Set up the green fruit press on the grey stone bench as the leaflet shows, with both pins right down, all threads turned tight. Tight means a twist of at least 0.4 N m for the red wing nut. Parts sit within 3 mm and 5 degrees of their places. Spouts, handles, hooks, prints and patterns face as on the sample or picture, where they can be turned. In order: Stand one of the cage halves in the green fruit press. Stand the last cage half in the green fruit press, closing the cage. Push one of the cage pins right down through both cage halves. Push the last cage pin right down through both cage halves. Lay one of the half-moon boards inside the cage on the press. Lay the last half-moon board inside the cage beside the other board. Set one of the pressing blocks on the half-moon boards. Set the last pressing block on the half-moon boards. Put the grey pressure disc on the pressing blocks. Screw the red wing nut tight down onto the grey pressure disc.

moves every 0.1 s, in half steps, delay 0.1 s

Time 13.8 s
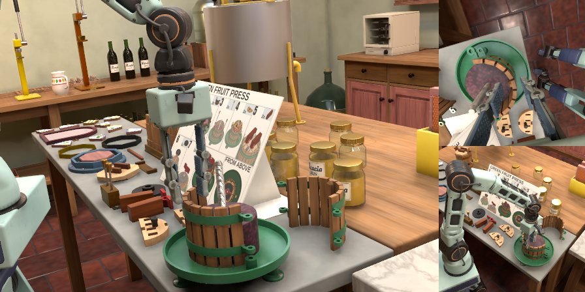C516 R478577463500600499411500454039e406457473

R578470475
R594482497
R599496521500500500500
R598506541
R594514553
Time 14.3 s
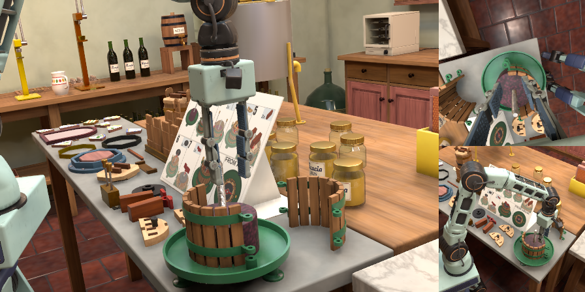C516 R499570459499600499412499453043e421462475

R589520561
R584524565
R581526569
R578528572
R576530573
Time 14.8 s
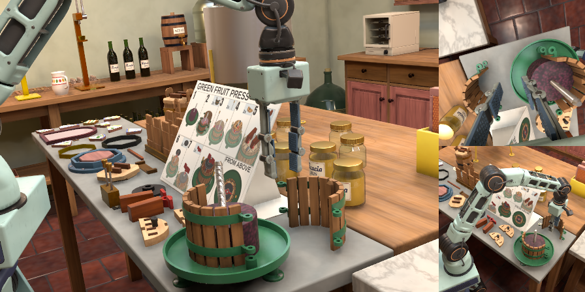C516 R523575476499600499412499453043e440476482

R575532574
R572532572
R567530570
R557526561
R539520545
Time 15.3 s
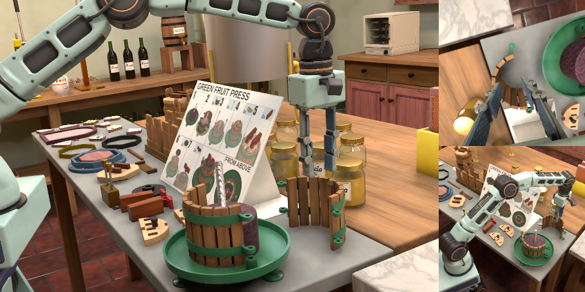C516 R543584495499600499412498453043e457498489

R524512529
R512504513
R505500502502498499500
hold
hold
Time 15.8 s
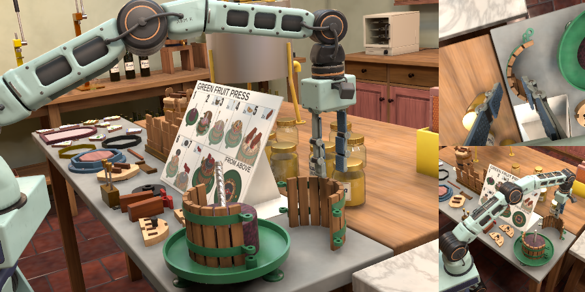C516 R549587502500600499412499452043e462508491

R500516500
R500530500
R500544500
R500546500
R500540500
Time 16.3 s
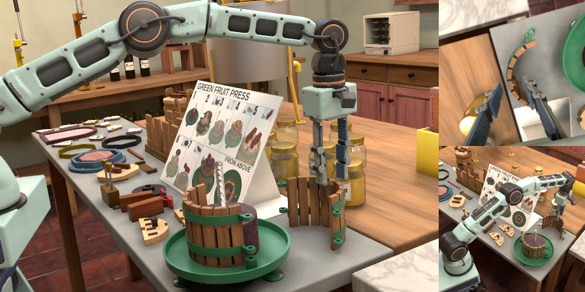C516 R549592502500600499412499452043e462510491

R500526500
R500514500
hold
hold
R500500500500502500460
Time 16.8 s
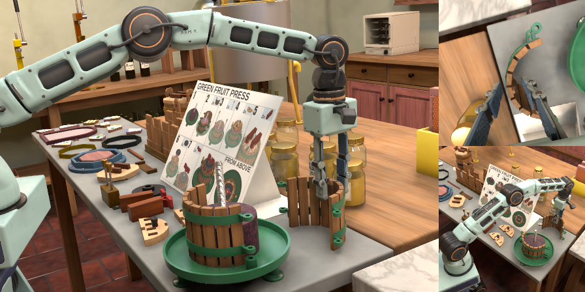C516 R549599502500600499412499452043e463512491

R500500500500502500460
R500500500500500500460
R500500500500500500464
hold
hold
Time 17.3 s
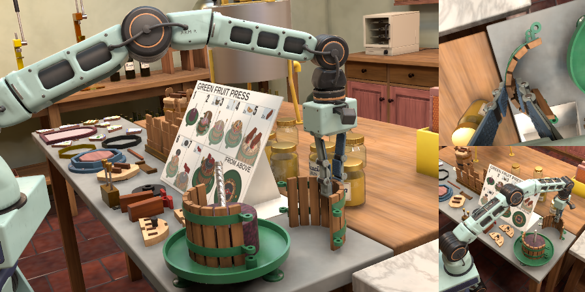C516 R549599502500600499412500452018e463512491

hold
hold
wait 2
R500484500
R500468500
R499442498
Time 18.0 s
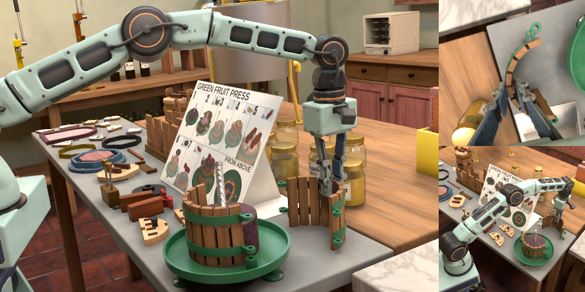C516 R549598502500600499412499452018e463511491

R499426498
R500422500
R498434501
R500450500
R500466500
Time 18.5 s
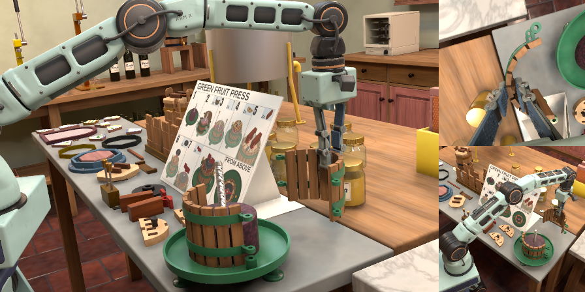C516 R549582502500600499412500452018e461507490

R498482501
hold
hold
hold
R484496491
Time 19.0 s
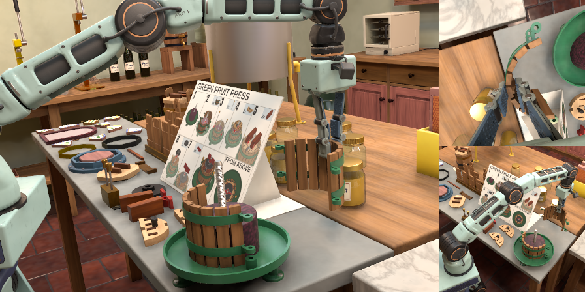C516 R549578502500600499412500452018e461507490

R464496480
R440494468
R422496460
R411498456
R409502455
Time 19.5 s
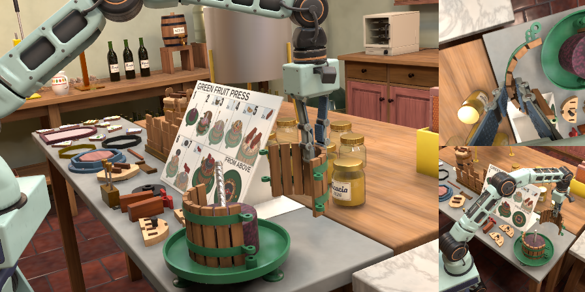C516 R538578496501600500412501453018e450489489

R413504455
R419504459
R435502468
R454504477
R474510484499502503500
